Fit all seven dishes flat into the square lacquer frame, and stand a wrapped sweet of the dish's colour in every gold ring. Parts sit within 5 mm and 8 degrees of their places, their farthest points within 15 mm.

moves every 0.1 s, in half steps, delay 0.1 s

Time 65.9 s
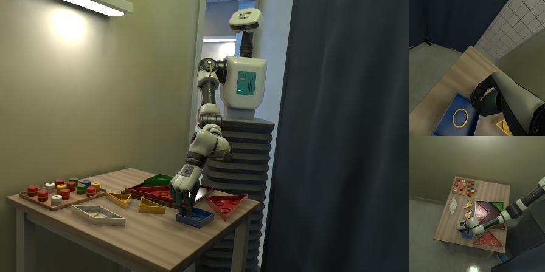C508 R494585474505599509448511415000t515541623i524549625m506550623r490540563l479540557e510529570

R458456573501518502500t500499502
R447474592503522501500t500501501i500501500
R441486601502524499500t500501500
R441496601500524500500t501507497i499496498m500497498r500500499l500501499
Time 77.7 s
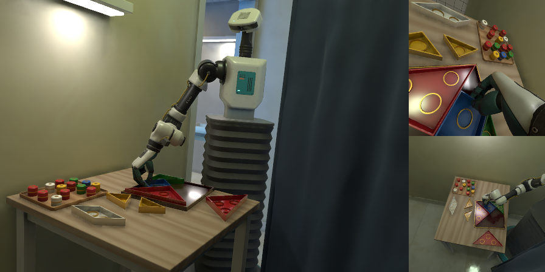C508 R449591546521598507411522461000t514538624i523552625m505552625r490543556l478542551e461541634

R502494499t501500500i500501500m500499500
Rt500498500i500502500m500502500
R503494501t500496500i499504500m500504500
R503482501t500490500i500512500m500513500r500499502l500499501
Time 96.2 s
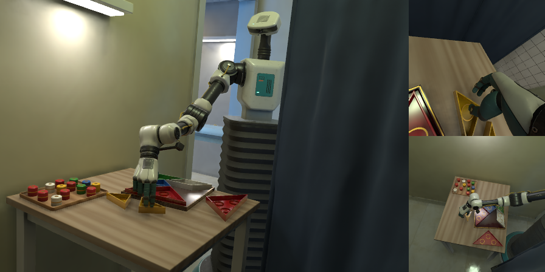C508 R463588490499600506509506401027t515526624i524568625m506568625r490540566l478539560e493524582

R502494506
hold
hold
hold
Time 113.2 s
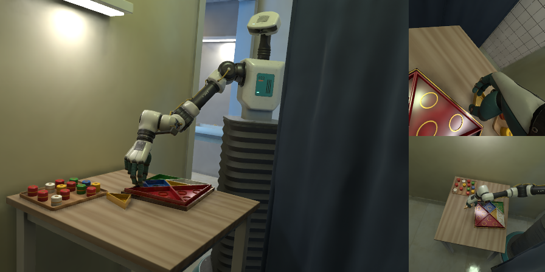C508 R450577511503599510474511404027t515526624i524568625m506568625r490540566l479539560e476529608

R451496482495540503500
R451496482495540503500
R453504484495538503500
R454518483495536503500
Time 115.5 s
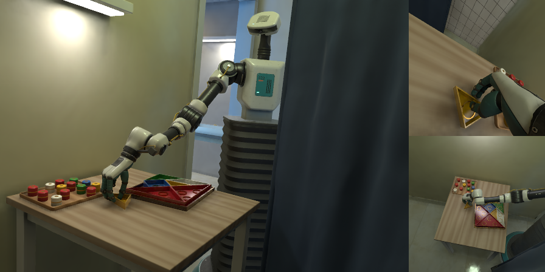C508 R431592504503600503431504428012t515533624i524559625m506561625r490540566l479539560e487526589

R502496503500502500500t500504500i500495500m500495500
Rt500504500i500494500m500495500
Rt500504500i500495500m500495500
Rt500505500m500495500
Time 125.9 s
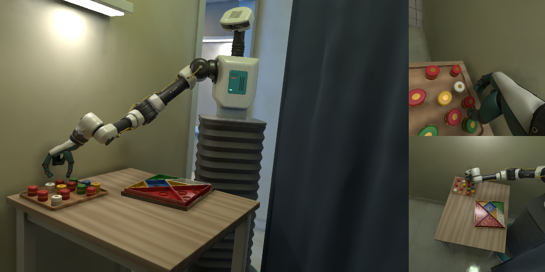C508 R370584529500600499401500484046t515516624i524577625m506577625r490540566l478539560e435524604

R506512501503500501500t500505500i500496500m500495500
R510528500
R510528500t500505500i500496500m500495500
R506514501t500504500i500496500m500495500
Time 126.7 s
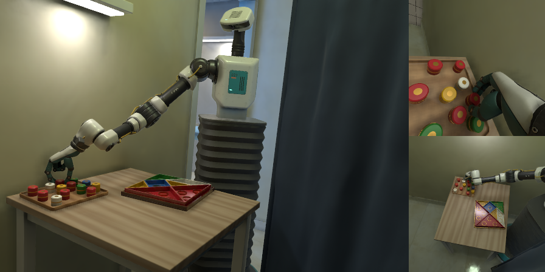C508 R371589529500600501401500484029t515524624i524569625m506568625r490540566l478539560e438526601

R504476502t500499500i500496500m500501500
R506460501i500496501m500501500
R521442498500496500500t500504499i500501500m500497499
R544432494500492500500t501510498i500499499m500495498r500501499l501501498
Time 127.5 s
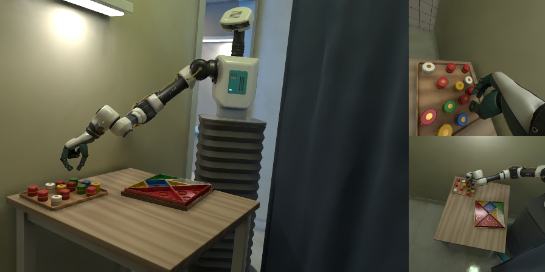C508 R388575526499600501404499472012t516535622i523563624m506561624r490540563l479539557e432524612

R620500491501470497500t499499502m500497501
R619498496500466500500t500503500i500496500m500495500l500500501
R615498501500464500500t500505500i500494500m500495500
R612498504501462497500t500505500m500495500
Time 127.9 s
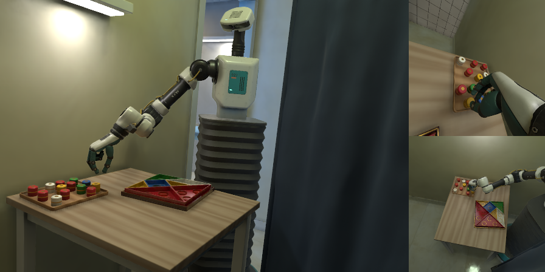C508 R413575525499600500413499451009t515534624i524560625m506557625r490540566l479539559e438531618

R608498506501460497500t500504500i500495500m500495500
R602498508500460500500t500505500i500494500m500496500
R596498509500460500500t500505500m500497500
R593498512501460497500t500503500m500499500
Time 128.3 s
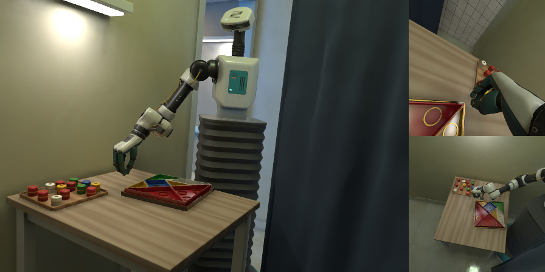C508 R435575526499600500430500429000t515540624i524553626m506551625r490540566l479539560e448538623

R591498513501460497500t500505499i499496499m500497499r500500499l500500499
R588500512500462500500t500508497i498495498m499495498r500500497l500500498
R587504513500462500500t501510496i498494498m499495497l501500497
R585510514500460500500t500503499i500498499m500498499r500500497
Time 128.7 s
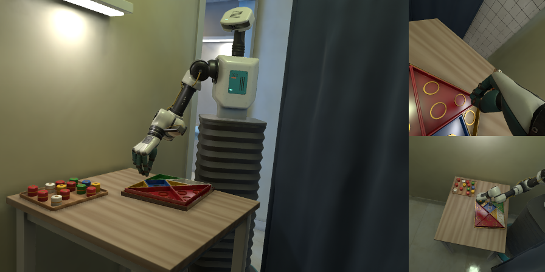C508 R454575529499600501453500412000t515542624i523550625m506550625r490540564l478539558e459545628

R579524513499462498500t500503499i500498499r500500497l501501498
R567538512501468497500l500501498
R539544507502482499500r500501498
R516540501500494500500
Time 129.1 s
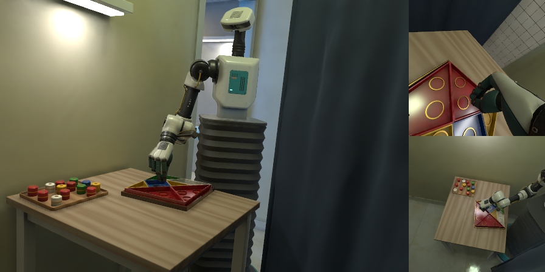C508 R469581532500600501476501403000t515541624i524550625m507550625r490540561l479540555e473549633

R503524501r500501500
R500508500
hold
hold
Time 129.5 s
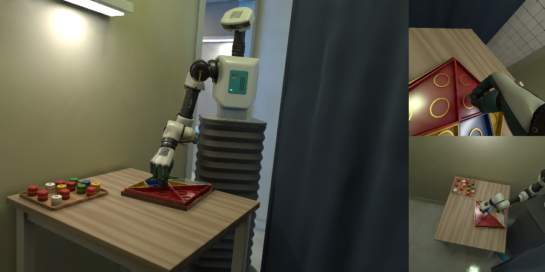C508 R469586532500600501477500403000t515541624i524550625m507550625r490541561l479540555e476550635

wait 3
R503498498
hold
hold
R502498499
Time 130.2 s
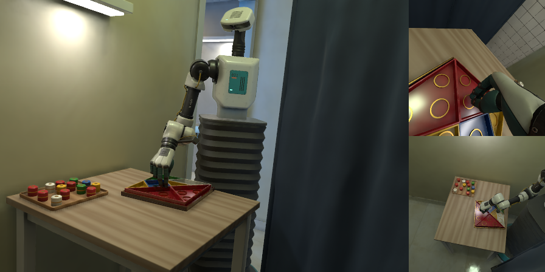C508 R469586532500600500477500403000t515541624i524550625m507550625r490541561l479540555e476550634

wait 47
R500482500
R497466499500504500500t500499500i500503501m500503500r500500501l500500501
R486454500500516500500t500487501i502515502m501515501r500500502l500499502
R474454501500528500500t500477500i502522500m500520500r500498503l500498503
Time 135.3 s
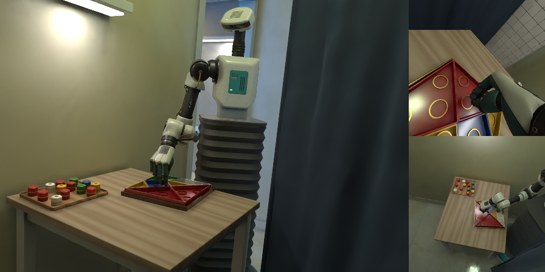C508 R468582532500600500475500403000t515541624i524552626m507552625r490541562l479540555e474549633

R464464500500534500500t500478500i500520500m499522500r500498503l501499503
R460482501500538500500i498514498r500500502l500500502
R460494501501540502500r500500502
R460496501501540502500i499503500l500500501
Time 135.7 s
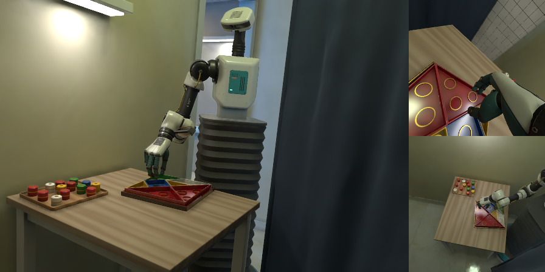C508 R462576532501600500454500411041t515519625i525574626m506575626r491540565l479539559e471549631

R460496501500540500500
R460498501500540500500
R458498499501540502500
R460498501501538502500
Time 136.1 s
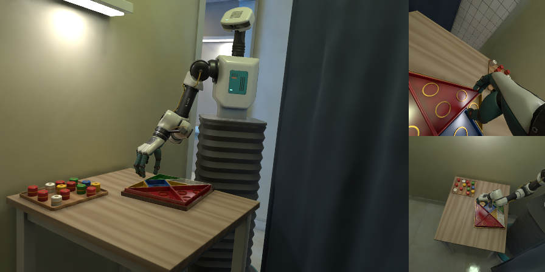C508 R451576532501600500428501431045t515517625i524577626m506577626r491540566l479539560e467548627

R462498502498536501500
R465498502499534503500
R474498501501526502500
R486496500500516500500
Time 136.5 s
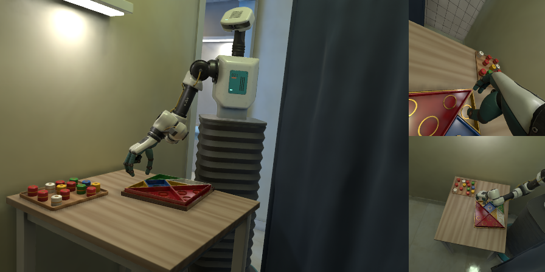C508 R444576533500600500414500449045t515517625i524577626m506577626r491540566l479539560e465547624

R493496500500508500500
hold
hold
hold
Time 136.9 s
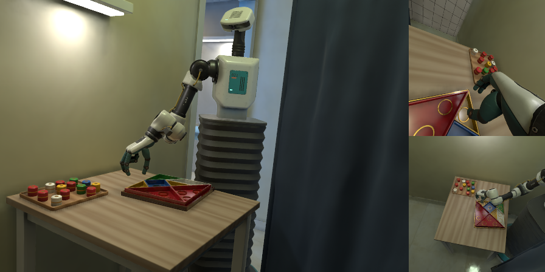C508 R441576533500600500410500456045t515517625i524577626m506577626r491540566l479539560e464547622

B499498502
R503498501 B494493509
B488485519
B483477527
B480472532
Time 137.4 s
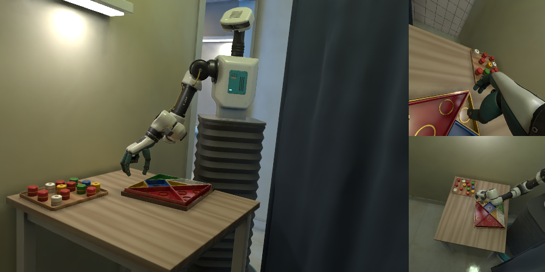C508 R442576532500600500411500453045t515517625i524577626m506577626r491540566l479539560e461547623

B478471534
B479472534
B482475530
R510496497 B487481523
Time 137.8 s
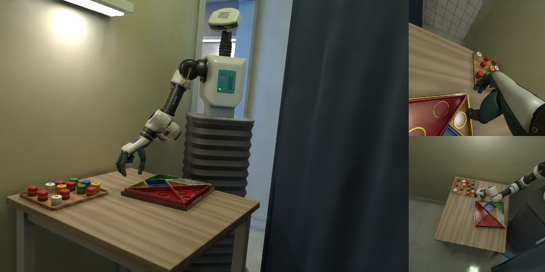C508 R438576531500600500416500445045t515517625i524577626m506577626r491540566l479539560e449547623

B492490513
hold
hold
hold
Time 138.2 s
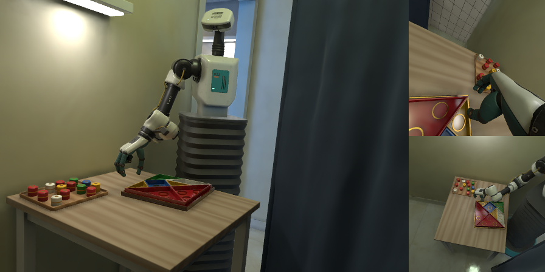C508 R437576530500600500419500441045t515517625i524577626m506577626r491540566l479539560e446547622

hold
hold
hold
hold
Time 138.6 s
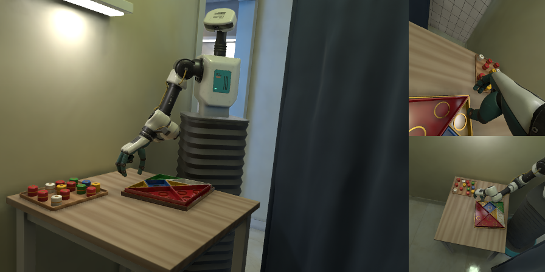C508 R438576530500600500419500441045t515517625i524577626m506577626r491540566l479539560e445547622

hold
hold
R497496497500506500500
R487498495500512500500
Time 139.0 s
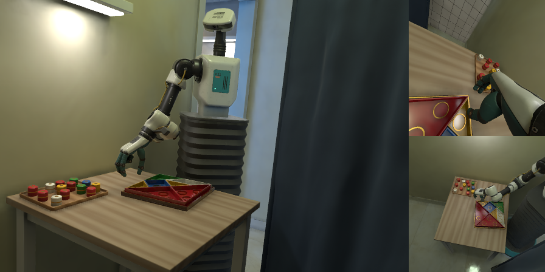C508 R438576530500600500419500441045t515517625i524577626m506577626r491540566l479539560e445547622

R472498493500520500500
R465498490500528500500
R457496487500534500500
R452496487501536502500
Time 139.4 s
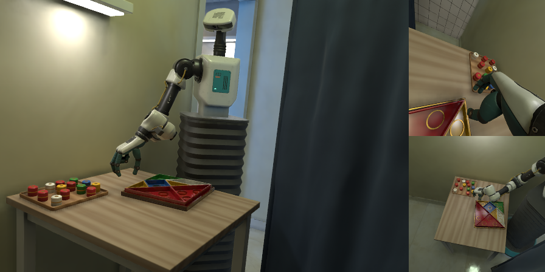C508 R431576528500600500410500456045t515517625i524577626m506577626r491540566l479539560e442545617

R448496488501538502500
R448496488500538500500
R445496490500538500500
R441496492501538502500
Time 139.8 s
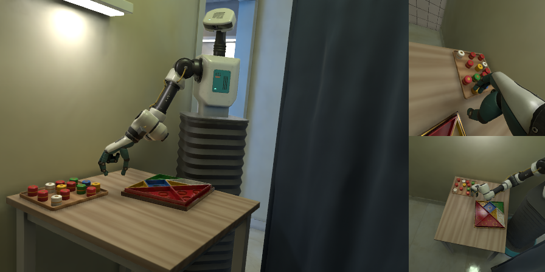C508 R421576526500600500402500479045t515517625i524577626m506577626r491540566l479539560e439542611

R438496494501538502500
R436496494498538501500
R433496498498538501500
R431496499500538500500
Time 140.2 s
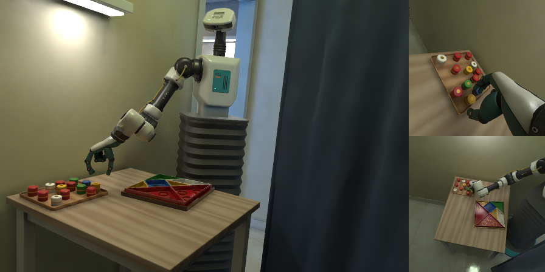C508 R408576524500600500400500506045t515517625i524577626m506577626r491540566l479539560e434537603

R430496501500538500500
R427496503501538502500
R423498505501538502500
R423500505500538500500
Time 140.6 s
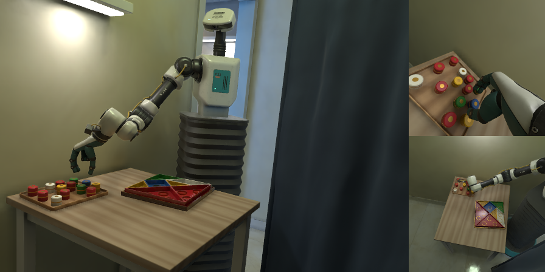C508 R393576524500600500406500534045t515517625i524577626m506577626r491540566l479539560e430531596

R427510505500536500500
R434522504499532503500
R456530505499520503500
R478530504500510500500
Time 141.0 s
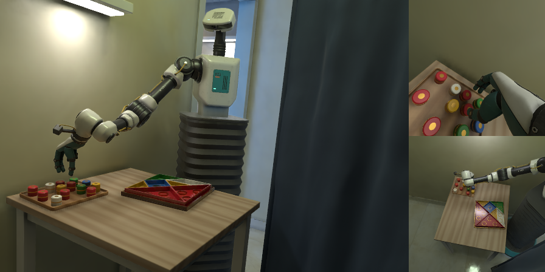C508 R376579525500600500418500557045t515517625i524577626m506577626r491540566l479539560e430524585

R493520503500504500500
hold
R502496504499500503500
hold
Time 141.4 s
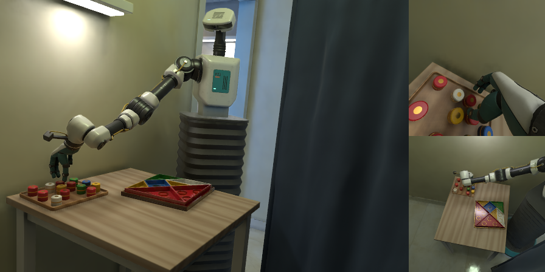C508 R373584525500600500421500561045t515517625i524577626m506577626r491540566l479539560e433521579

hold
hold
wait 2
R503494507
hold
